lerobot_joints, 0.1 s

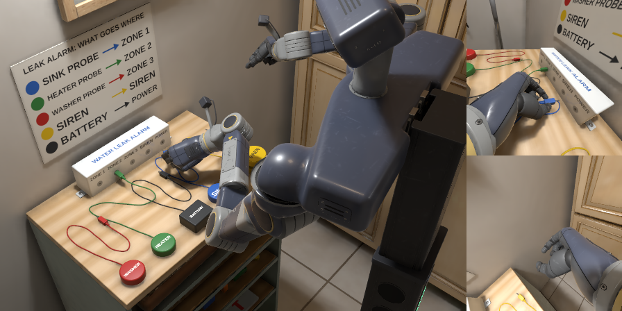R joints 81 91 -91 125 -144 78 -39, 490 -359 225, 67 18 -72, 26 -97 0, 12, tips 15 27 124, 15 66 125, 6 44 74, -10 40 66, -22 39 60. L joints -25 40 -40 65 -34 -94 144, 579 -52 52, 71 -20 -68, -29 -96 -3, 2, tips 15 -35 124, 16 -58 125, 6 -45 63, -10 -42 56, -22 -42 51. Torso joints 626. Base. Camera -196 806 1072, 41 -62 -67, -85 -53 -2
{"right_j1.pos": 81.2, "right_j2.pos": 91.4, "right_j3.pos": -90.8, "right_j4.pos": 125.0, "right_j5.pos": -143.6, "right_j6.pos": 77.7, "right_j7.pos": -38.8, "right_grip.pos": 13, "right_thumb_x.pos": 14.8, "right_thumb_y.pos": 27.2, "right_thumb_z.pos": 124.2, "right_index_x.pos": 14.9, "right_index_y.pos": 65.5, "right_index_z.pos": 125.2, "right_middle_x.pos": 6.4, "right_middle_y.pos": 43.6, "right_middle_z.pos": 74.3, "right_ring_x.pos": -10.1, "right_ring_y.pos": 40.4, "right_ring_z.pos": 65.8, "right_little_x.pos": -21.7, "right_little_y.pos": 39.2, "right_little_z.pos": 59.7, "left_j1.pos": -24.6, "left_j2.pos": 39.9, "left_j3.pos": -40.1, "left_j4.pos": 65.0, "left_j5.pos": -34.0, "left_j6.pos": -93.6, "left_j7.pos": 143.9, "left_grip.pos": 2, "left_thumb_x.pos": 15.1, "left_thumb_y.pos": -35.0, "left_thumb_z.pos": 124.1, "left_index_x.pos": 15.8, "left_index_y.pos": -58.2, "left_index_z.pos": 125.2, "left_middle_x.pos": 6.4, "left_middle_y.pos": -45.4, "left_middle_z.pos": 62.7, "left_ring_x.pos": -9.9, "left_ring_y.pos": -42.1, "left_ring_z.pos": 56.1, "left_little_x.pos": -22.0, "left_little_y.pos": -41.6, "left_little_z.pos": 51.2, "t1.pos": 625.7, "forward.pos": 0.0, "left.pos": 0.0, "turn_left.pos": 0.0}

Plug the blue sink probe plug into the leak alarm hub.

{"right_j1.pos": 81.3, "right_j2.pos": 91.4, "right_j3.pos": -90.8, "right_j4.pos": 125.0, "right_j5.pos": -143.6, "right_j6.pos": 77.6, "right_j7.pos": -38.9, "right_grip.pos": 13, "right_thumb_x.pos": 14.9, "right_thumb_y.pos": 27.1, "right_thumb_z.pos": 124.2, "right_index_x.pos": 14.7, "right_index_y.pos": 66.0, "right_index_z.pos": 125.2, "right_middle_x.pos": 6.2, "right_middle_y.pos": 43.5, "right_middle_z.pos": 74.0, "right_ring_x.pos": -10.2, "right_ring_y.pos": 40.4, "right_ring_z.pos": 65.5, "right_little_x.pos": -21.5, "right_little_y.pos": 39.2, "right_little_z.pos": 59.9, "left_j1.pos": -17.5, "left_j2.pos": 36.2, "left_j3.pos": -37.9, "left_j4.pos": 72.8, "left_j5.pos": -33.6, "left_j6.pos": -92.1, "left_j7.pos": 140.3, "left_grip.pos": 0, "left_thumb_x.pos": 16.1, "left_thumb_y.pos": -44.7, "left_thumb_z.pos": 121.2, "left_index_x.pos": 17.1, "left_index_y.pos": -49.8, "left_index_z.pos": 122.3, "left_middle_x.pos": 6.4, "left_middle_y.pos": -45.4, "left_middle_z.pos": 62.4, "left_ring_x.pos": -10.0, "left_ring_y.pos": -41.6, "left_ring_z.pos": 56.2, "left_little_x.pos": -21.4, "left_little_y.pos": -40.8, "left_little_z.pos": 51.9, "t1.pos": 625.7, "forward.pos": 0.1, "left.pos": -0.1, "turn_left.pos": 0.0}
